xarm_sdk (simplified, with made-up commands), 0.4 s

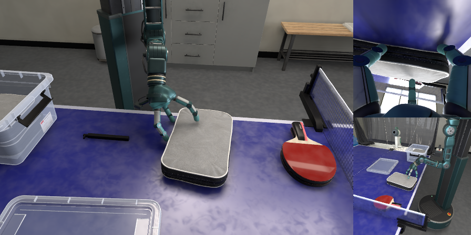R 388 -130 42, 46 24 -86, -28 95 12, 121, tips 0 -69 153, 59 34 153, -60 34 153. Camera 894 -543 601, -60 49 -63, 63 78 0
arm.set_servo_cartesian([388.2, -130.2, 41.8, 172.2, 30.1, -167.8])
arm.set_gripper_position(695)
arm.move_thumb(0.0, -68.9, 152.6)
arm.move_index(59.4, 34.3, 152.8)
arm.move_middle(-59.5, 34.4, 152.8)

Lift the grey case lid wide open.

arm.set_servo_cartesian([404.6, -117.7, 63.6, 173.7, 31.0, -168.0])
arm.set_gripper_position(696)
arm.move_thumb(0.0, -69.0, 152.6)
arm.move_index(60.0, 34.2, 153.1)
arm.move_middle(-59.9, 34.1, 153.1)
